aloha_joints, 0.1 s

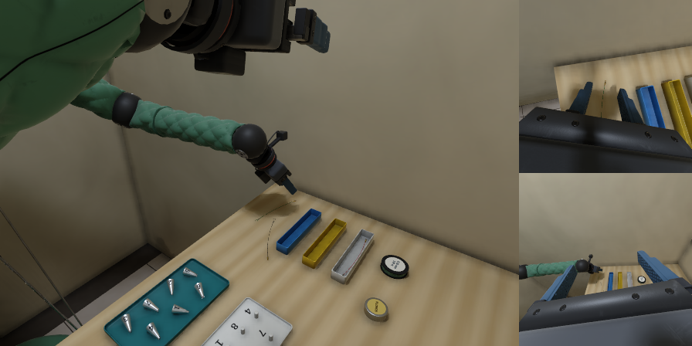R joints 13 73 0 125 -83 38 -15, 701 -386 519, 69 66 -28, 70 -71 3, 110. L joints 49 17 -65 84 17 -80 68, 905 -20 67, 58 10 -81, 17 -98 0, 46. Torso joints 806. Camera 565 -740 566, 29 82 -50, 94 -33 0
[0.859, 0.292, -1.133, 1.470, 0.296, -1.402, 1.195, 0.42, 0.233, 1.280, 0.001, 2.174, -1.447, 0.655, -0.268, 1.00, 0.806]

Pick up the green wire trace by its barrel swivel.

[0.858, 0.282, -1.134, 1.433, 0.293, -1.376, 1.188, 0.31, 0.233, 1.280, 0.001, 2.174, -1.446, 0.655, -0.268, 1.00, 0.806]
